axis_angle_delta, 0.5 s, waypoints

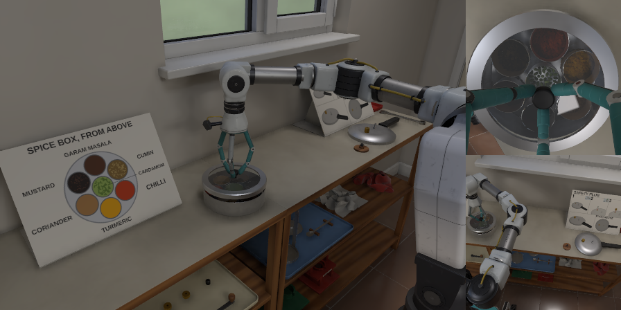R 608 67 99, 0 0 -100, 62 -79 0, 22, tips 0 -17 198, 15 8 199, -15 9 199. Base. Camera -109 709 656, 66 -59 -46, -66 -75 0

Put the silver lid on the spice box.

position: -0.1 0.0 -2.6; rotation: -0.96 -0.28 0.02 0.8; gripper: 0.7; thumb: 0.0 0.3 -0.1; index: -0.5 -0.2 -0.2; middle: 0.5 -0.3 -0.2
base: 0.0 0.0 0.0
